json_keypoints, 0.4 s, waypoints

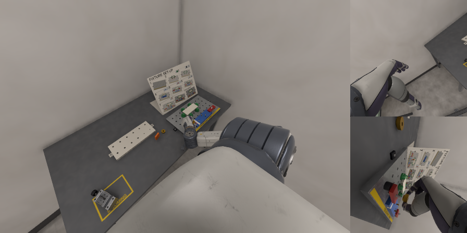R 361 -477 84, 1 -87 -50, 100 0 2, 12, tips 15 28 124, 15 66 125, 7 45 63, -10 43 56, -22 42 50. L 332 511 484, 0 0 -100, -100 0 0, 96, tips 15 12 123, 21 -106 124, 4 -106 125, -13 -107 122, -28 -104 102. Base. Head -45 50. Camera 104 -54 720, 45 -45 -77, -71 -71 0
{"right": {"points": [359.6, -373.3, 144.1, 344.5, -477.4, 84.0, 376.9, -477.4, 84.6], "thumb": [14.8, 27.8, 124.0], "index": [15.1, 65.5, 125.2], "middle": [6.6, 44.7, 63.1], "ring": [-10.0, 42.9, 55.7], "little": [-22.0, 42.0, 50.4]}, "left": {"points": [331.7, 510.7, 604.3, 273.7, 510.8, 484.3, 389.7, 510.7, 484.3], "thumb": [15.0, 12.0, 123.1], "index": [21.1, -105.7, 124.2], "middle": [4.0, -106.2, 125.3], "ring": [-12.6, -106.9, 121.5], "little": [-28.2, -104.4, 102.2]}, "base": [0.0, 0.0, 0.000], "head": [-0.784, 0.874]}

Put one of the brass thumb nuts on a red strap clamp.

{"right": {"points": [360.7, -373.6, 142.6, 351.4, -477.1, 81.8, 371.4, -477.1, 82.1], "thumb": [16.1, 38.3, 121.3], "index": [16.7, 54.1, 122.3], "middle": [6.6, 44.8, 63.2], "ring": [-10.3, 42.3, 56.0], "little": [-21.5, 41.6, 50.7]}, "left": {"points": [331.8, 510.7, 604.2, 273.8, 510.9, 484.2, 389.8, 510.8, 484.2]}, "head": [-0.781, 0.874]}
